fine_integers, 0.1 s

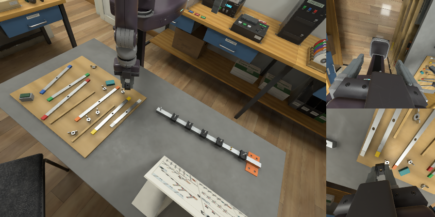R 206 -449 76, -1 -1 -100, -79 -62 1, 25. L 349 25 321, 0 0 -100, 0 -100 0, 94. Base. Camera 530 -801 593, -20 54 -81, 82 55 16
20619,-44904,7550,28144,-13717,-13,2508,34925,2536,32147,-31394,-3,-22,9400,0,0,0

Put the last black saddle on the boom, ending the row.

25158,-44587,7545,27019,-15906,138,39,34959,2518,32137,-31401,-3,6,9400,5,-2,0
